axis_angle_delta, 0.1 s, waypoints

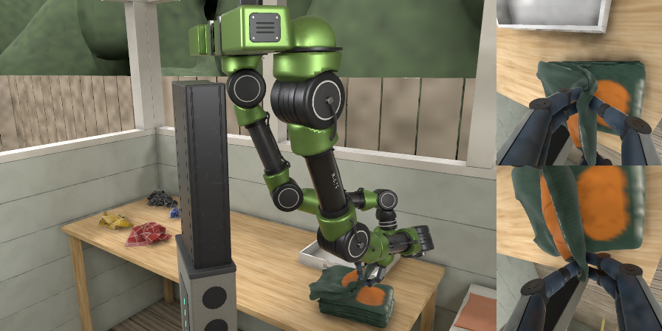R 411 29 955, -33 28 -90, 52 -74 -42, 2, tips 0 -6 144, 12 13 145, -12 13 146. L 502 128 953, -33 27 -90, 50 -76 -41, 4, tips 0 19 143, 12 -1 146, -12 -3 146. Base. Camera -304 -1026 1659, 29 93 -25, 95 -30 -2

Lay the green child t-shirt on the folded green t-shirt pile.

right position: 2.6 -2.5 -3.5; rotation: -0.48 -0.87 0.14 0.6; gripper: 0.0; thumb: 0.0 1.9 -1.1; index: 0.0 -1.5 -0.6; middle: 0.0 -1.8 -0.8
left position: 2.6 -2.5 -3.6; rotation: -0.59 -0.80 -0.11 0.8; gripper: 0.0; thumb: 0.0 -1.9 -0.8; index: 0.0 1.6 -0.9; middle: 0.0 1.6 -0.9
base: 0.0 0.0 0.0
